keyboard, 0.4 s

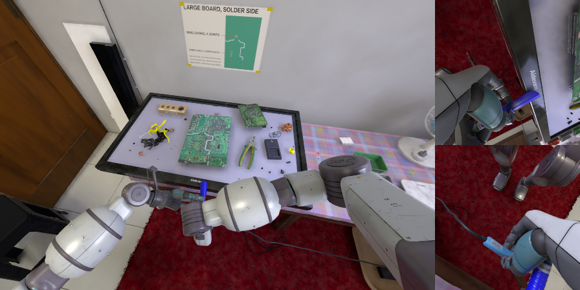R -40 802 209, 9 75 66, -11 66 -74, 13, tips 20 42 152, 28 75 154, 6 76 155. L -72 709 268, 100 6 0, 6 -100 -5, 19, tips 21 -41 152, 30 -81 154, 6 -79 155. Base. Head 0 52. Camera 1322, 0 78 62, 100 0 0

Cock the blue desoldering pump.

R> w26 x13 L> d1 r1 w21 x14 thumb 0 1 0
